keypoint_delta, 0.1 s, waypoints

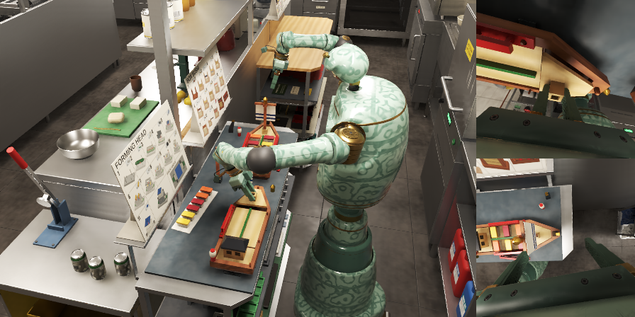R 151 903 1970, -26 97 2, 8 0 100, 110. L 35 1099 1341, 49 86 -13, 25 0 97, 24. Base. Camera 2081, -1 57 82, 100 2 0

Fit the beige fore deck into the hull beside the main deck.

R500500500499499499499500499 L501505499494499478506500525 B500500500
